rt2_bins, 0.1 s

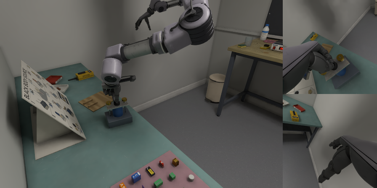R 404 -423 293, 0 0 -100, 100 0 0, 96, tips 15 -12 123, 26 105 124, 5 106 125, -16 106 122, -40 102 103. L 315 454 126, 0 -2 -100, -51 86 -2, 0, tips 15 -41 124, 21 -55 125, 5 -55 125, -11 -40 66, -27 -38 60. Base. Camera 14 1092 564, 23 -83 -51, -97 -26 -2

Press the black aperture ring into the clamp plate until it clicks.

0 128 128 128 128 128 128 0 128 128 128 128 128 128 128 128 128 128 128 128 128 128 128 129 127 131 128 128 128 222 128 128 128 128 128 128 128 128 128 128 128 128 128 128 128 128 128 128
